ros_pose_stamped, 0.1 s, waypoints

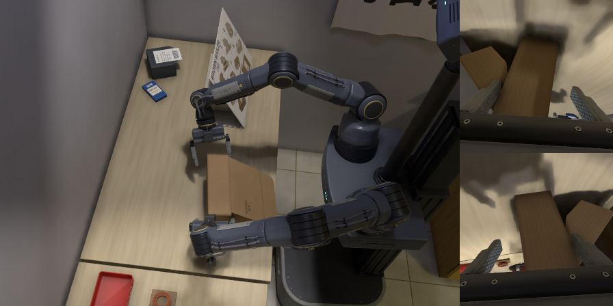R 576 -72 113, -21 63 -75, -98 -15 15, 110. L 560 176 112, -13 -66 -74, 99 -2 -15, 110. Base. Camera 574 876 1485, -3 -58 -81, -100 -2 6
right_pose: {position: {x: 0.5762, y: -0.0716, z: 0.1126}, orientation: {x: -0.692, y: 0.628, z: 0.310, w: 0.174}}
right_gripper: {position: 0.1100}
left_pose: {position: {x: 0.5602, y: 0.1759, z: 0.1119}, orientation: {x: 0.649, y: 0.671, z: -0.301, w: 0.194}}
left_gripper: {position: 0.1096}
base: {forward: 0.0000, left: 0.0000, turn_left: 0.000}

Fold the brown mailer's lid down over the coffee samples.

right_pose: {position: {x: 0.5924, y: -0.0709, z: 0.0942}, orientation: {x: -0.682, y: 0.635, z: 0.332, w: 0.149}}
left_pose: {position: {x: 0.5764, y: 0.1773, z: 0.0931}, orientation: {x: 0.637, y: 0.680, z: -0.322, w: 0.169}}
base: {forward: -0.0004, left: 0.0003, turn_left: 0.001}
